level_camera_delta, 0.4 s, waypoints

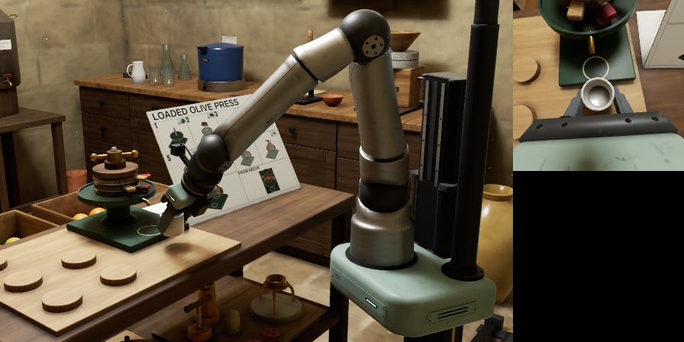R -188 484 1277, -47 80 38, 63 0 78, 49. Base. Camera 548, 0 28 96, 100 1 0

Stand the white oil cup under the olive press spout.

R488500508500500500490 B500500500
